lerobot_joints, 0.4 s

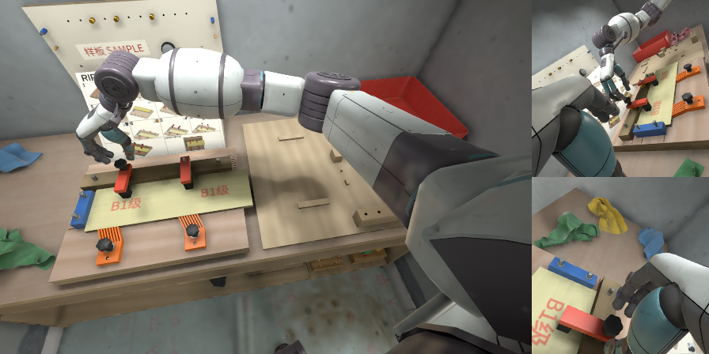R joints 84 21 -74 88 71 -60 -1, 726 138 160, -1 0 -100, 44 90 0, 42, tips 21 27 153, 34 90 154, 9 89 154. L joints 84 77 -74 79 144 -74 -87, 636 512 241, 9 -34 -94, -22 91 -35, 119, tips 21 14 152, 30 -130 154, 6 -130 154. Torso joints 528. Base. Head -27 54. Camera 143 -33 654, 53 -27 -81, -46 -89 0
{"right_j1.pos": 84.2, "right_j2.pos": 21.3, "right_j3.pos": -73.9, "right_j4.pos": 88.4, "right_j5.pos": 70.6, "right_j6.pos": -60.1, "right_j7.pos": -1.0, "right_grip.pos": 35, "right_thumb_x.pos": 21.4, "right_thumb_y.pos": 27.1, "right_thumb_z.pos": 153.0, "right_index_x.pos": 33.8, "right_index_y.pos": 89.7, "right_index_z.pos": 154.4, "right_middle_x.pos": 9.3, "right_middle_y.pos": 89.5, "right_middle_z.pos": 154.4, "left_j1.pos": 84.3, "left_j2.pos": 76.9, "left_j3.pos": -74.2, "left_j4.pos": 78.6, "left_j5.pos": 143.9, "left_j6.pos": -74.1, "left_j7.pos": -87.1, "left_grip.pos": 100, "left_thumb_x.pos": 21.4, "left_thumb_y.pos": 13.5, "left_thumb_z.pos": 151.9, "left_index_x.pos": 29.9, "left_index_y.pos": -129.6, "left_index_z.pos": 153.6, "left_middle_x.pos": 5.8, "left_middle_y.pos": -130.2, "left_middle_z.pos": 154.5, "t1.pos": 528.2, "forward.pos": 0.0, "left.pos": 0.0, "turn_left.pos": 0.0, "pan.pos": -27.4, "tilt.pos": 53.7}

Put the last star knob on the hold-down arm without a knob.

{"right_j1.pos": 81.9, "right_j2.pos": 33.2, "right_j3.pos": -71.5, "right_j4.pos": 102.7, "right_j5.pos": 61.9, "right_j6.pos": -63.2, "right_j7.pos": 16.8, "right_grip.pos": 34, "right_thumb_x.pos": 21.3, "right_thumb_y.pos": 27.1, "right_thumb_z.pos": 152.7, "right_index_x.pos": 33.3, "right_index_y.pos": 88.1, "right_index_z.pos": 154.4, "right_middle_x.pos": 9.3, "right_middle_y.pos": 88.0, "right_middle_z.pos": 154.0, "left_j1.pos": 84.3, "left_j2.pos": 76.9, "left_j3.pos": -74.2, "left_j4.pos": 78.5, "left_j5.pos": 143.9, "left_j6.pos": -74.2, "left_j7.pos": -87.2, "left_grip.pos": 100, "left_thumb_x.pos": 21.4, "left_thumb_y.pos": 13.5, "left_thumb_z.pos": 151.9, "left_index_x.pos": 29.9, "left_index_y.pos": -129.6, "left_index_z.pos": 153.6, "left_middle_x.pos": 5.8, "left_middle_y.pos": -130.1, "left_middle_z.pos": 154.5, "t1.pos": 528.1, "forward.pos": 0.0, "left.pos": 0.0, "turn_left.pos": 0.0, "pan.pos": -27.3, "tilt.pos": 53.7}
